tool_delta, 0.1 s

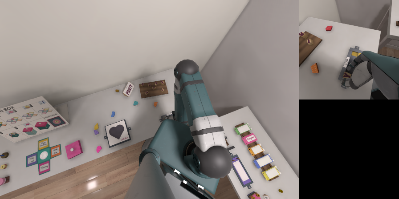R 139 925 210, -65 69 32, 76 59 27, 18, tips 15 24 124, 15 70 125, 6 43 74. Base. Head 31 69. Camera 984, 0 93 36, 100 0 0

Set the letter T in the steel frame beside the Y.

R533488488499495489504t500497500i500502500m500500500 B500500500
